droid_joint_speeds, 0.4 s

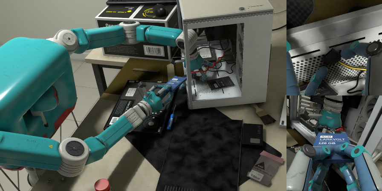R joints 74 -7 -78 58 109 20 76, 470 316 105, 39 92 6, 81 -32 -49, 7, tips 0 -10 122, 10 0 122, 0 10 122, -10 0 122. L joints 48 67 -33 82 62 -92 -19, 539 510 36, 13 19 -97, -80 60 0, 32, tips 0 22 112, 95 0 110, 0 -23 111, -91 0 113. Torso joints 276. Camera 906 -751 936, -37 72 -59, 92 36 -14

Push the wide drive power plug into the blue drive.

[0.00, 0.00, 0.00, 0.00, 0.00, 0.00, 0.00, 1.00, 0.000, 0.000, 0.000, 0.000, 0.000, 0.000, 0.000, 0.000, 0.000, 0.000, 0.000, 0.000, -0.02, -0.02, -0.01, -0.01, -0.02, 0.03, 0.00, 0.75, 0.000, 0.000, 0.000, 0.001, 0.000, -0.003, 0.000, 0.000, 0.000, 0.000, 0.000, 0.000, 0.000]
